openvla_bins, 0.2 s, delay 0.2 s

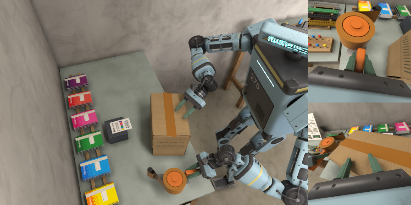R 140 53 1192, -69 72 4, -63 -63 45, 50. L 168 340 1102, -73 54 43, -17 -74 65, 22. Base. Camera 1211, 3 -61 -79

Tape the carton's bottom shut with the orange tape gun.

128 128 128 128 128 128 116 128 147 153 130 128 126 0 128 128 128
